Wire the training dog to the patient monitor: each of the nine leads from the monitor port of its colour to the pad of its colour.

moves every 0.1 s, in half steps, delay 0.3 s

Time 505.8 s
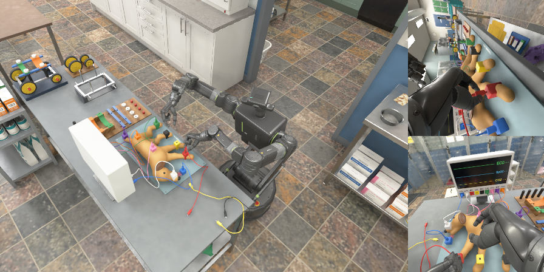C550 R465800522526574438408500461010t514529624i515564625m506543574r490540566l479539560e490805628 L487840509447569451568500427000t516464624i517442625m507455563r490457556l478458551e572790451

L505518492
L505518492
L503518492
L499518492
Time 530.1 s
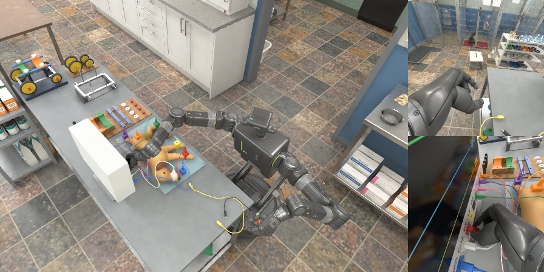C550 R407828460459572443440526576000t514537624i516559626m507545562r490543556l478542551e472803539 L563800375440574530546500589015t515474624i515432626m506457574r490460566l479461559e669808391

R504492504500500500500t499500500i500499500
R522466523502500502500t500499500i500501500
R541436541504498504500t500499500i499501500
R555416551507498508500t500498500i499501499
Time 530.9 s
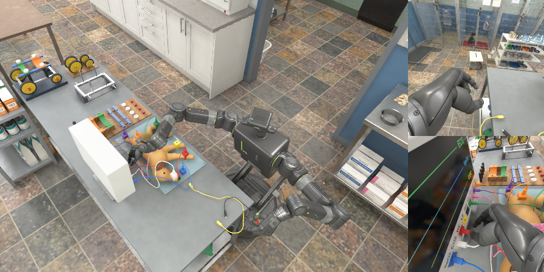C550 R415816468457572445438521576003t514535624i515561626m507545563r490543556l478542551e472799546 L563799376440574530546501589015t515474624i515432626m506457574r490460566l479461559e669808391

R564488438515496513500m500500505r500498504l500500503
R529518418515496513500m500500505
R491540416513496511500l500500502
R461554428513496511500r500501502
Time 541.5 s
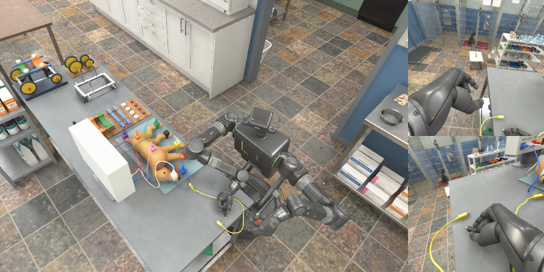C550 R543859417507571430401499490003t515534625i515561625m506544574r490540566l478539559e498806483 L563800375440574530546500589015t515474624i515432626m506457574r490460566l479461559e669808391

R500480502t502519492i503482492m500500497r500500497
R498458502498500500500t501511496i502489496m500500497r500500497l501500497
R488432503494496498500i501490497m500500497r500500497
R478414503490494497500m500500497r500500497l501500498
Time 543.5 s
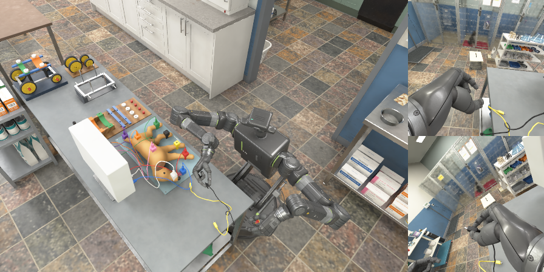C550 R513780415541526412409508460001t515536624i516559625m506545563r490543556l478542551e476789529 L563800375440574530546500589015t515474624i515432626m506457574r490460566l479461559e669809391

R492386505477488491500i500477489
R494384504479488491500t506523490
R498384502479488489500
R500384502479488489500t508524490
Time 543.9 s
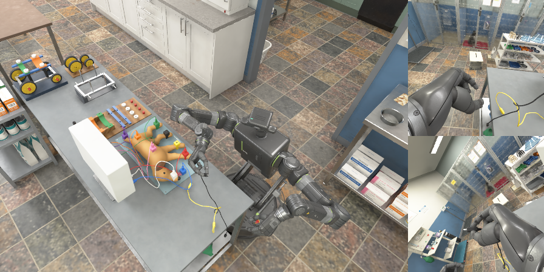C550 R510757415549510414413508451000t513537624i519558625m506545563r490543556l478542551e477786532 L563800375440574530546500589015t515474624i515432626m506457574r490460566l479461559e669808391

R500384502477488489500
R498384502477488489500
R498384502477488489500e522472471
R498386502479490491500
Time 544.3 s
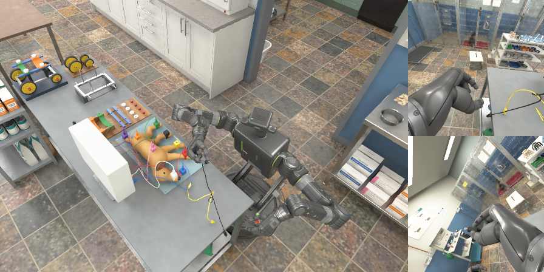C550 R510733415557495418418506443000t515537624i517558625m506545563r490543556l478542551e479781529 L563800375440574530546500589015t515474624i515432626m506457574r490460566l479461559e669808391

R500384504479490491500
R500384504479490491500
R500384502484492493500
R498386502
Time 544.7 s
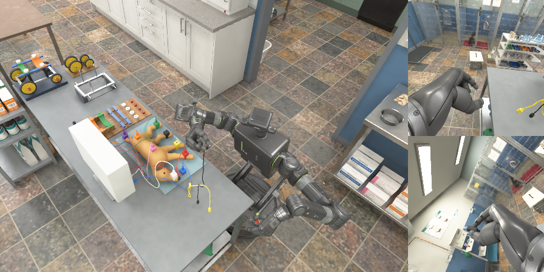C550 R510710415562479425423503436000t517536624i517558625m506545563r490543556l478542551e483776522 L563800375440574530546500589015t515474624i515432626m506457574r490460566l479461559e669809391

R500408504
R500434506
R498466504
hold
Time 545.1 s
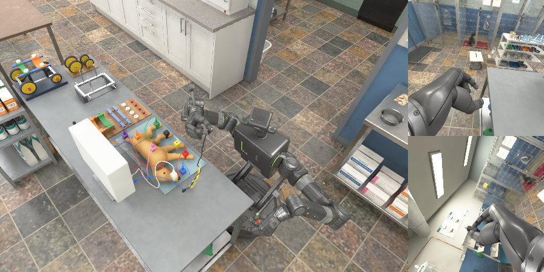C550 R510687415565471430427499432000t517536624i517558625m506545563r490543556l478542551e493767513 L563800375440574530546500589015t515474624i515432626m506457574r490460566l479461559e669809391

R498498504498500498500
hold
hold
hold
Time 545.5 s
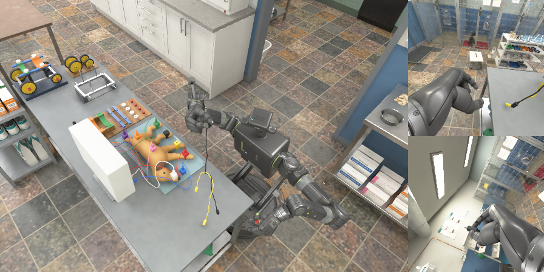C550 R510681415565471430427500432000t517536624i517558625m506545563r490543556l478542551e500761510 L563800375440574530546501589015t515474624i515432626m506457574r490460566l479461559e669809391

hold
hold
R498498506
hold
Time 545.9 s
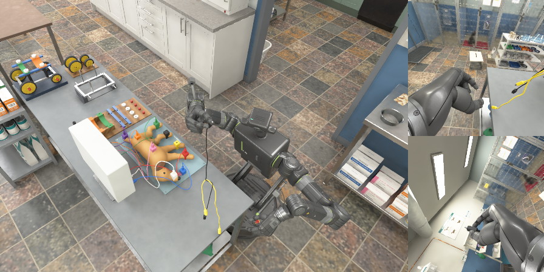C550 R510681415565470430427500432000t517536624i517558625m506545563r490543556l478542551e499762510 L563800375440574530546500589015t515474624i515432626m506457574r490460566l479461559e669809391

hold
hold
hold
hold
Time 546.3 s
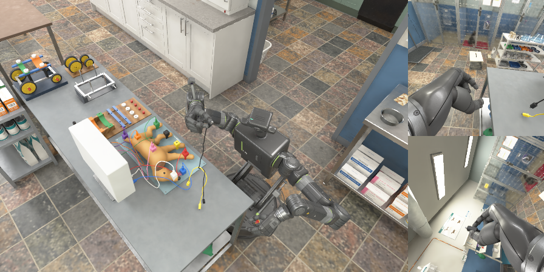C550 R510681415565470430427500432000t517536624i517558625m506545563r490543556l478542551e499762510 L563800375440574530546500589015t515474624i515432626m506457574r490460566l479461559e669809391

hold
hold
hold
hold
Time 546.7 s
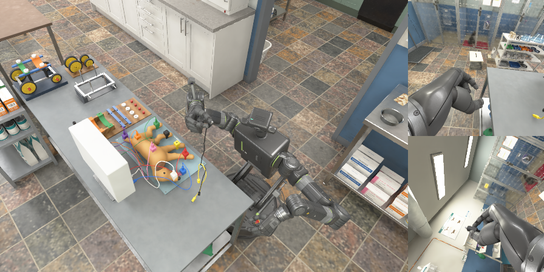C550 R510681415565470430427500432000t517536624i517558625m506545563r490543556l478542551e499762510 L563800375440574530546500589015t515474624i515432626m506457574r490460566l479461559e669809391

hold
hold
hold
hold
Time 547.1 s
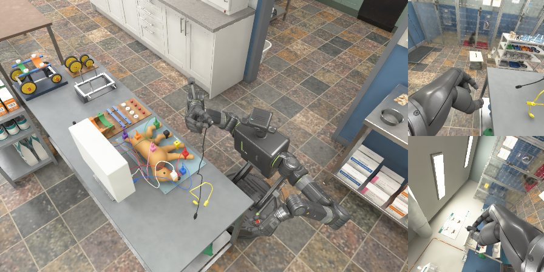C550 R510681415565470430427500432000t517536624i517558625m506545563r490543556l478542551e499762510 L563800375440574530546500589015t515474624i515432626m506457574r490460566l479461559e669809391

hold
hold
hold
R500498506
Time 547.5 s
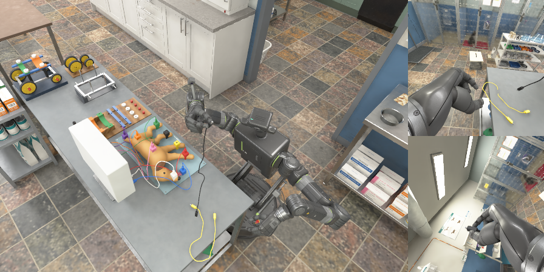C550 R510681415565470430427500432000t517536624i517558625m506545563r490543556l478542551e499762510 L563800375440574530546500589015t515474624i515432626m506457574r490460566l479461559e669809391

hold
hold
hold
hold
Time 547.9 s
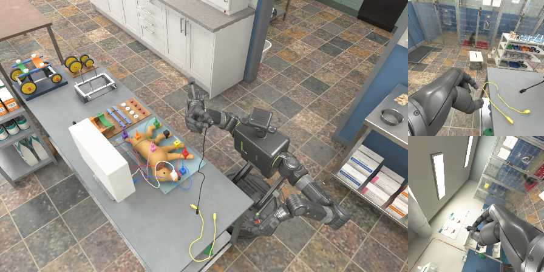C550 R510681415565470430427500432000t517536624i517558625m506545563r490543556l478542551e499762510 L563800375440574530546500589015t515474624i515432626m506457574r490460566l479461559e669809391

hold
hold
hold
Rt503524490
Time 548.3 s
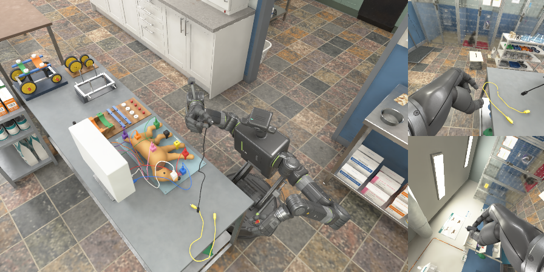C550 R510681415565470430427500432000t517536624i517558625m506545563r490543556l478542551e499762510 L563800375440574530546500589015t515474624i515432626m506457574r490460566l479461559e669809391

hold
hold
hold
hold
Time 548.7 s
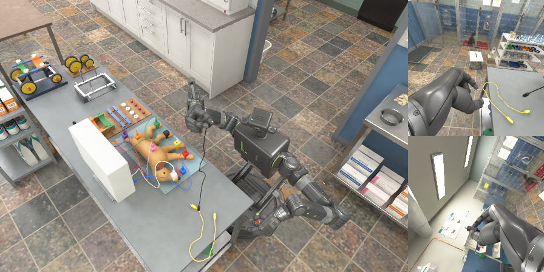C550 R510681415565470430427500432000t517536624i517558625m506545563r490543556l478542551e499762510 L563800375440574530546500589015t515474624i515432626m506457574r490460566l479461559e669809391

hold
hold
hold
hold
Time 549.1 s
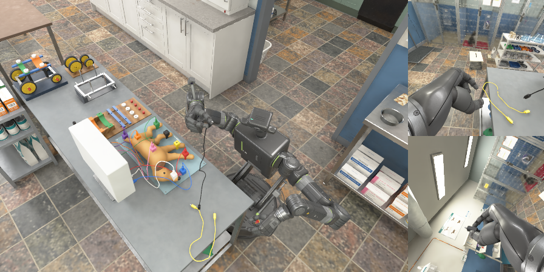C550 R510681415565470430427500432000t516536624i517558625m506545563r490543556l478542551e499762510 L563800375440574530546500589015t515474624i515432626m506457574r490460566l479461559e669809391

hold
hold
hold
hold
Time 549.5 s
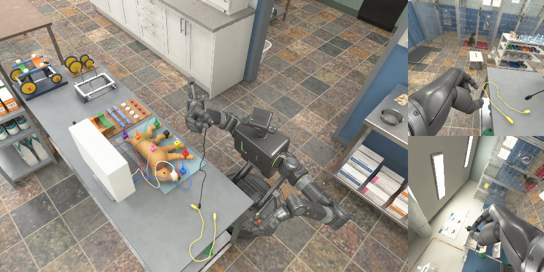C550 R510681415565470430427500432000t516536624i517558625m506545563r490543556l478542551e499762510 L563800375440574530546500589015t515474624i515432626m506457574r490460566l479461559e669809391

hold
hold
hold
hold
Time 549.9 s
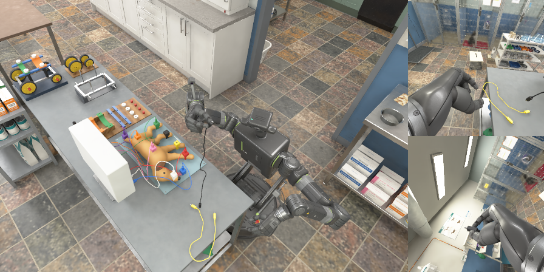C550 R510681415565470430427500432000t516536624i517558625m506545563r490543556l478542551e499762510 L563800375440574530546500589015t515474624i515432626m506457574r490460566l479461559e669809391

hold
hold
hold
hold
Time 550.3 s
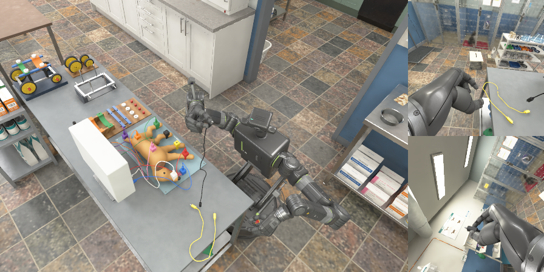C550 R510681415565470430427500432000t516536624i517558625m506545563r490543556l478542551e499762510 L563800375440574530546500589015t515474624i515432626m506457574r490460566l479461559e669809391

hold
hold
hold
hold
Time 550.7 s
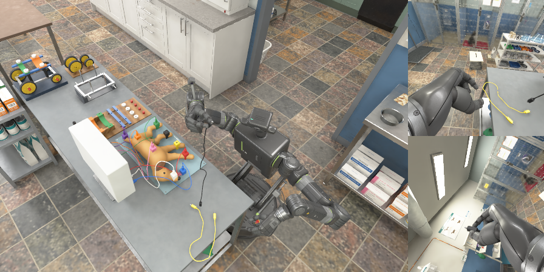C550 R510681415565470430427500432000t516536624i517558625m506545563r490543556l478542551e499762510 L563800375440574530546500589015t515474624i515432626m506457574r490460566l479461559e669809391

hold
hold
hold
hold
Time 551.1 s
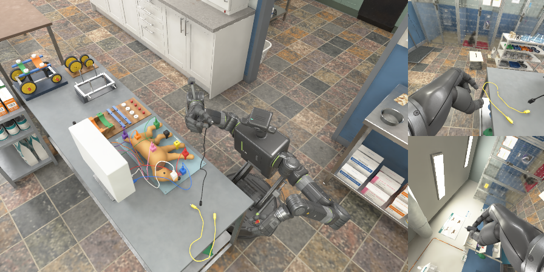C550 R510681415565470430427500432000t516536624i517558625m506545563r490543556l478542551e499762510 L563800375440574530546500589015t515474624i515432626m506457574r490460566l479461559e669809391

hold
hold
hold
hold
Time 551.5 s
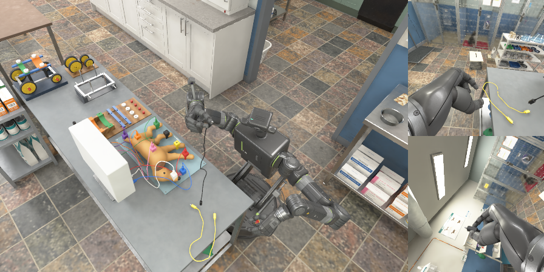C550 R510681415565470430427500432000t516536624i517558625m506545563r490543556l478542551e499762510 L563800375440574530546500589015t515474624i515432626m506457574r490460566l479461559e669809391

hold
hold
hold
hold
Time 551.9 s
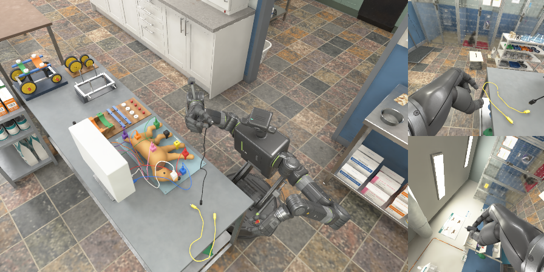C550 R510681415565470430427500432000t516536624i517558625m506545563r490543556l478542551e499762510 L563800375440574530546500589015t515474624i515432626m506457574r490460566l479461559e669809391

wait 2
R492512495
R483528483
R468548470
R459562463502502500500t504521492i503481492
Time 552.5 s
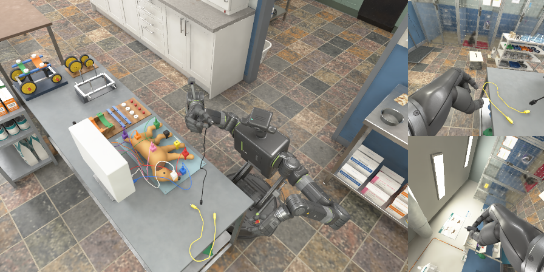C550 R510681415565470430427500432000t516536624i517558625m506545563r490543556l478542551e499762510 L563800375440574530546500589015t515474624i515432626m506457574r490460566l479461559e669809391

R452576463506508502500t503513496i501488496m500500499
R448584467512516503500t502510497i500490497
R443586480518522503500
R441586494522526503500t502512496i502489496
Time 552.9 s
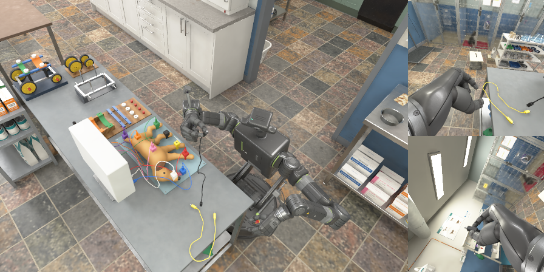C550 R505690409565470430426500432000t516536624i517558625m506545563r490543556l478542551e495768508 L563800375440574530546500589015t515474624i515432626m506457574r490460566l479461559e669809391

R439588510524528504500t502510497i502490496
R437588524524528504500t501512496i502488495
R436584538522528505500t501514495i502486495
R439580550522528505500t501517494i502484494m500500501
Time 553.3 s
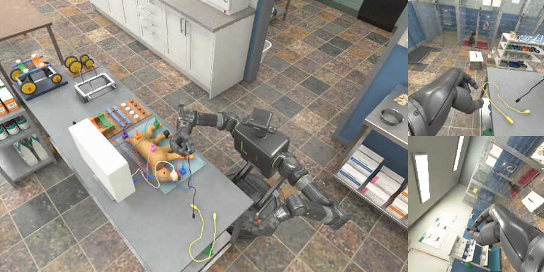C550 R493708404555480419418505443001t517536624i516559625m507545562r490543556l478542551e489773512 L563800375440574530546500589015t515474624i515432626m506457574r490460566l479461559e669809391

R442574560524528504500t502519493i503481493
R442572564524528502500t502521491i504479491
R444570566524526502500t502523490i504477489
R444572566522526505500
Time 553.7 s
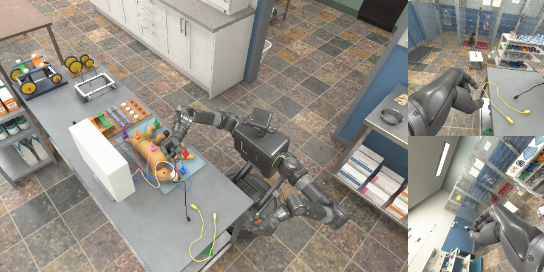C550 R480726409538495408408510462001t517536624i516559625m507545562r490543556l478542551e482777524 L563800375440574530546500589015t515474624i515432626m506457574r490460566l479461559e669809391

R442570566524528504500i502476489
R442572564524528504500t504523491e493508553
R444570564524526504500
R446570564522526505500
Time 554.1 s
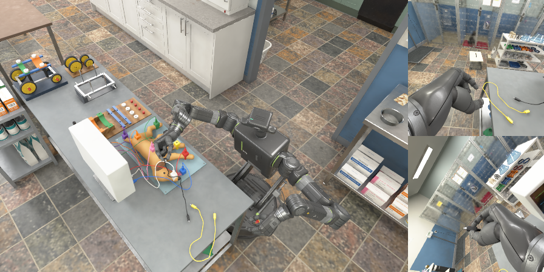C550 R467742421520511403403513482000t516537624i520558625m507545563r490543556l478542551e478780536 L563800375440574530546500589015t515474624i515432626m506457574r490460566l479461559e669809391

R444572562522528503500t505524490i504478490
R444572560524528502500
R442572562524528504500
R444572562524528504500t503520492i501480491
